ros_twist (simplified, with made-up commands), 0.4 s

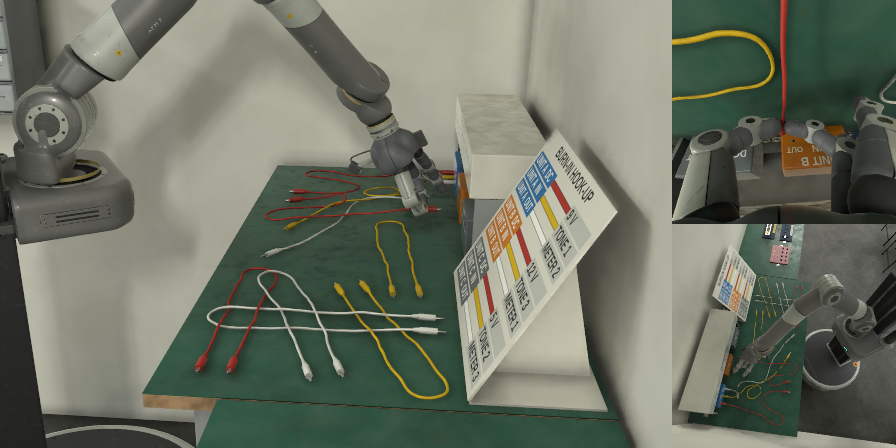R 732 -132 33, 41 -22 -89, 60 79 8, 3, tips 0 -16 159, 30 97 176, 0 11 161, -30 93 177. Base. Camera -120 -1391 560, 43 83 -35, 89 -46 0

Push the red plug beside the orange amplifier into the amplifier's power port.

twist: {linear: {x: 0.007, y: 0.098, z: 0.026}, angular: {x: 0.28, y: -0.18, z: 0.10}}
gripper: {position: 0.000}
thumb: {thumb_x: 0.000, thumb_y: 0.000, thumb_z: 0.000}
index: {index_x: 0.000, index_y: 0.000, index_z: 0.000}
middle: {middle_x: 0.000, middle_y: 0.000, middle_z: 0.000}
ring: {ring_x: 0.000, ring_y: 0.000, ring_z: 0.000}
cmd_vel: {linear: {x: 0.000, y: 0.000}, angular: {z: 0.000}}
